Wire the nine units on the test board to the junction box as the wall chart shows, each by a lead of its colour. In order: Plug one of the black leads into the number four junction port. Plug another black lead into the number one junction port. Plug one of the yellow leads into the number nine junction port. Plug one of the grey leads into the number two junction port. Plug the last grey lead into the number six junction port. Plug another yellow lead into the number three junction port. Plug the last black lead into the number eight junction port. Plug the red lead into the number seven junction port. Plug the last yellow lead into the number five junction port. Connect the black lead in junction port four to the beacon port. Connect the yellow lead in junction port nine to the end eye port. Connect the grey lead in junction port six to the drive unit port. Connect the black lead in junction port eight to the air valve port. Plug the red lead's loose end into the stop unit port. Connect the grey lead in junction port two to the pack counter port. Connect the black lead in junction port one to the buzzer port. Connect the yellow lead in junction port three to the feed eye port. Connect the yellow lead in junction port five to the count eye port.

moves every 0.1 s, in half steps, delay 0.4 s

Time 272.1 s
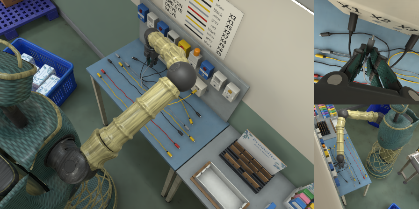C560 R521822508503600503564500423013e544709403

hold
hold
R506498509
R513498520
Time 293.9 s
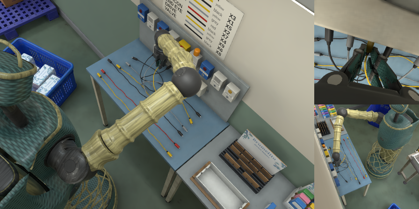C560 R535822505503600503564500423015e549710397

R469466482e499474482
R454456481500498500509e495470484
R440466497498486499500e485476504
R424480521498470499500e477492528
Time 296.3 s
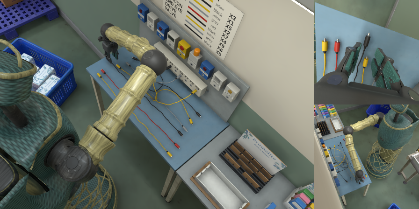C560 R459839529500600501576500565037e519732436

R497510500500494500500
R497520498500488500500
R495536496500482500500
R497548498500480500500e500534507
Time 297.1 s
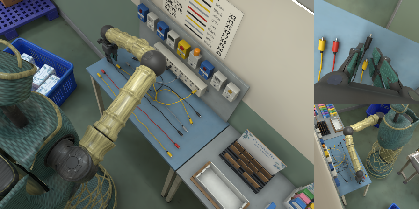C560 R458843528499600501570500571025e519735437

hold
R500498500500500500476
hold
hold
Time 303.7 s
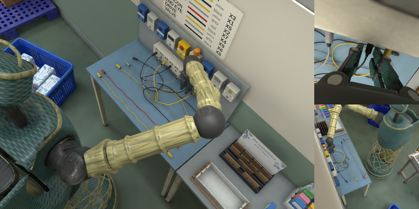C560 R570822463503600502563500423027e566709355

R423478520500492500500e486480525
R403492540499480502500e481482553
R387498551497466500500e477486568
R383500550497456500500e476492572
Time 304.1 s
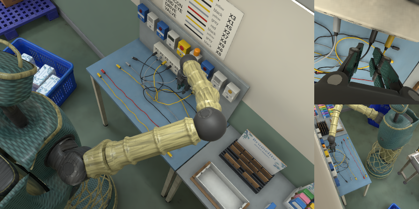C560 R564816460503600503564500423027e565705350

R381500549499450502500e476496572
R383500547499446502500e476500572
R382502544499442502500e473504573
R379504545500438500500e471508576
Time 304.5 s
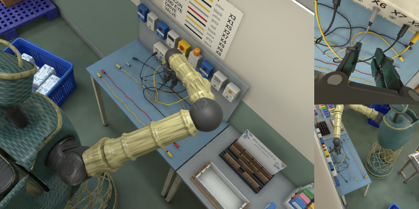C560 R543813467503600503575500434036e561701360

R379504545500436500500e467510578
R382502544499438502500e464512578
R382502544499438502500e460514580
R381504546499440502500e456516582
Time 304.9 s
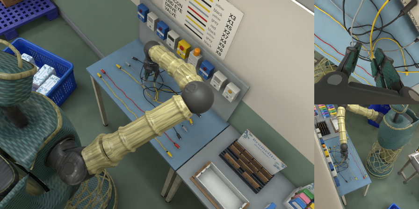C560 R517813477502600502595499469036e555700377

R381506546499442502500e451520583
R384516548499448502500e447526585
R390532548500454500500e444534585
R401556546500462500500e445546584
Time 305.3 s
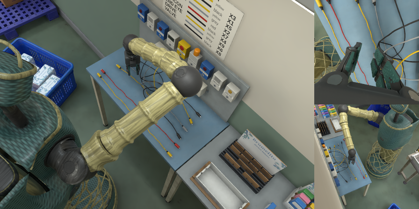C560 R491814487501600502598499518036e546702395

R416574542500472503500e447554578
R443578537502484501500e459554562
R466574525e472550544
R484554515
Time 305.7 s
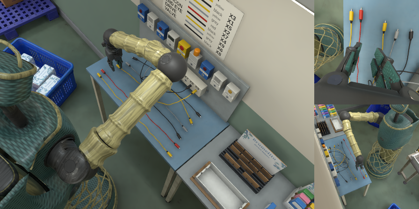C560 R465818498500600501583499556036e534708414

R494534508
R500516503
hold
hold
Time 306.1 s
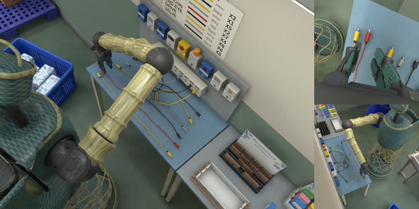C560 R451834506500600500574500567036e524719429

hold
hold
R498508499500500500488
R498520499
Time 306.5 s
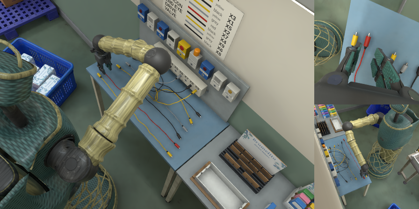C560 R450839507500600501575500567036e523722431

R497538498
R497548498e499532512
R496540499500498500500
R498526499
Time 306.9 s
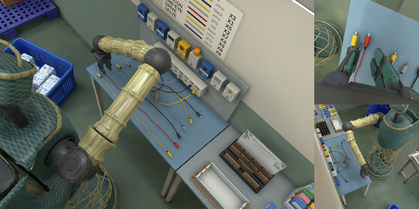C560 R450840507500600501575500567025e523722431

R498512499
hold
hold
R500500500500500500476
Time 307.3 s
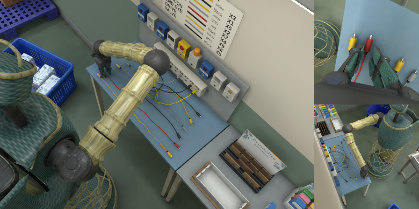C560 R449849507500600501574500567024e522728433

hold
hold
hold
hold
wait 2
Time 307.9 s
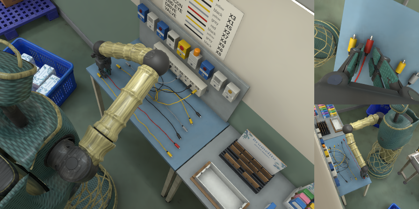C560 R449850507500600501574500567024e522728434

hold
R500486500
R502472501
R511450508e512476484
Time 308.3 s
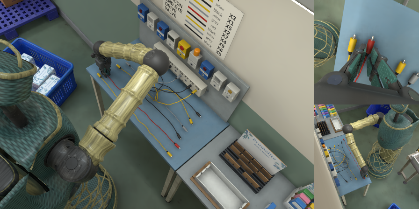C560 R449850507500600501574500567014e521728434

R524432518500504500500e516472479
R547422535500522500500e516464475
R567422547500542500500e517466473
R580424547502560501500
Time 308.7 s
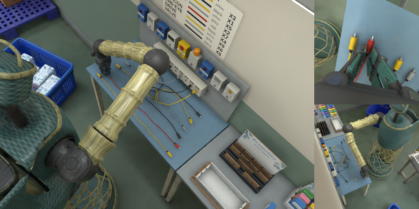C560 R450846507500600501574500567014e522726433

R587430534502574501500
R590440512503580500500e521454461
R591456488501580498500e527456453
R591474468501580498500e531456445
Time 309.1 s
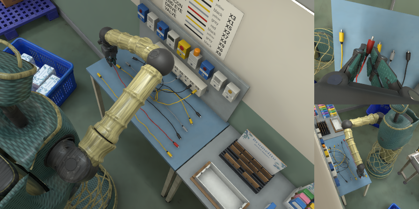C560 R462829515499600501587500548014e525719428

R589484451501582498500e531456441
R589492437503582500500e535454433
R592496426503578500500e535456429
R596498422500564500500e539466424
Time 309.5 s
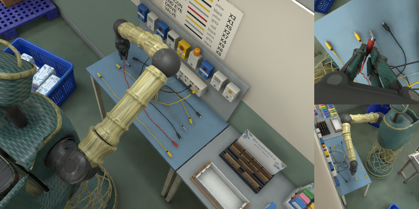C560 R482817516501600503599500489014e530709419

R598500421500548500500e542476419
R600500420498528499500e548486416
R600498420e551496411
R600500420e551502408
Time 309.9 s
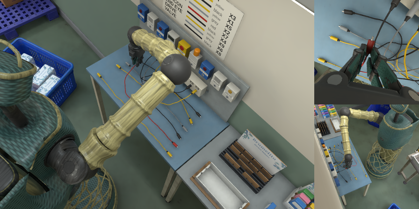C560 R502816501503600503576500435014e538699404

R598502421e546506407
R599504424e542510409
R599508431e538516416
R590518452e530522440
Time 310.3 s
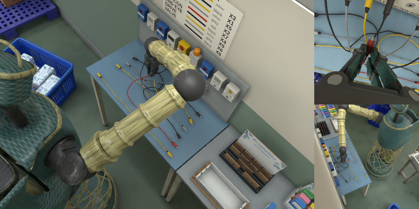C560 R525816483503600503563500422014e549696385

R576528474
R552526491
R529516501500500500500
R510508503
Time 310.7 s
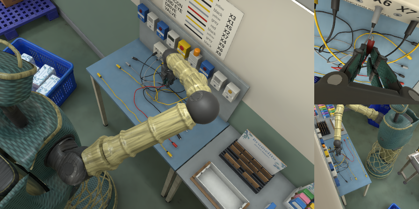C560 R547817467503600503563501423014e559699364

hold
hold
hold
R498498499
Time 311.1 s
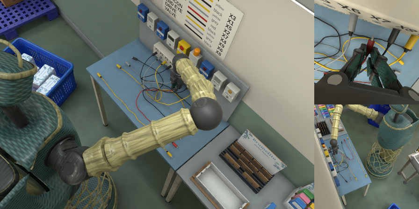C560 R557822465502600502563500423014e562703360

hold
R497498500
hold
hold
hold
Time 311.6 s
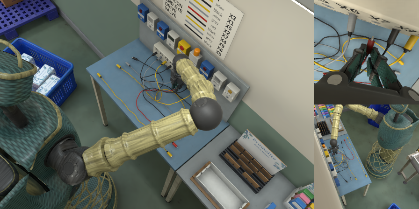C560 R557822465503600503563500423014e562704360

R506498509
R513496520
R516498522
R515498516e503510510
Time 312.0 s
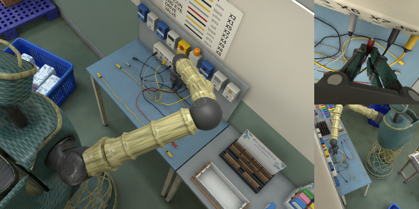C560 R557822465503600503563500423014e562704360

R514498511e505512504
R513498510
R512500511
R513498512
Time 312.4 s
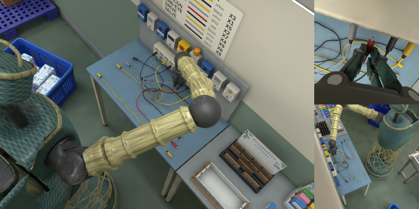C560 R560822469503600502563500423014e562704363

R513498512
R515500514
hold
R507500508
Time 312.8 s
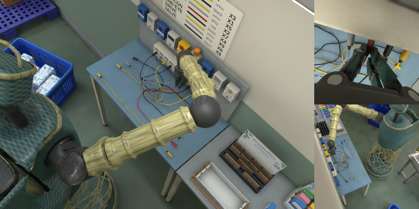C560 R562822471502600502563500423014e562706364

R500500503
R497500498
R495500496
hold
